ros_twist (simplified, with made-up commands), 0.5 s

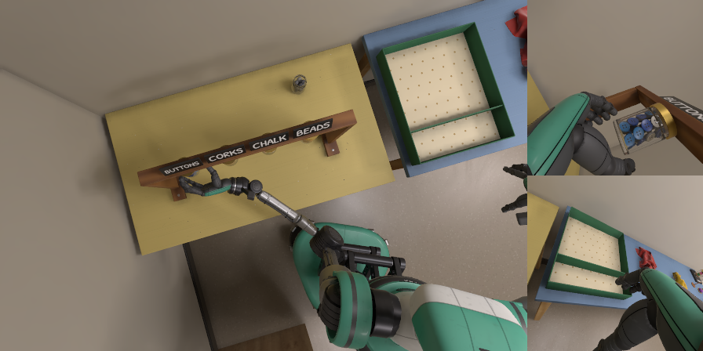R 446 -220 352, 0 0 -100, 100 0 0, 96, tips 15 -12 123, 21 106 124, 4 106 125, -13 107 122, -28 104 102. L 375 711 247, 57 71 42, 78 -63 0, 72, tips 16 -4 124, 21 -92 126, 3 -92 125, -13 -90 122, -27 -89 109. Base. Camera 327 464 1247, 7 2 -100, 14 -99 -1

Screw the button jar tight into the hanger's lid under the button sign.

right_twist: {linear: {x: 0.000, y: 0.000, z: 0.000}, angular: {x: 0.00, y: 0.00, z: 0.00}}
right_gripper: {position: 0.096}
right_thumb: {thumb_x: 0.000, thumb_y: 0.000, thumb_z: 0.000}
right_index: {index_x: 0.000, index_y: 0.000, index_z: 0.000}
right_middle: {middle_x: 0.000, middle_y: 0.000, middle_z: 0.000}
right_ring: {ring_x: 0.000, ring_y: 0.000, ring_z: 0.000}
right_little: {little_x: 0.000, little_y: 0.000, little_z: 0.000}
left_twist: {linear: {x: -0.150, y: -0.003, z: -0.076}, angular: {x: 0.00, y: 0.00, z: -0.03}}
left_gripper: {position: 0.080}
left_thumb: {thumb_x: 0.000, thumb_y: 0.000, thumb_z: 0.000}
left_index: {index_x: 0.000, index_y: 0.002, index_z: 0.000}
left_middle: {middle_x: 0.000, middle_y: 0.002, middle_z: 0.001}
left_ring: {ring_x: 0.000, ring_y: 0.000, ring_z: 0.000}
left_little: {little_x: -0.003, little_y: -0.008, little_z: -0.003}
cmd_vel: {linear: {x: 0.000, y: 0.000}, angular: {z: 0.000}}
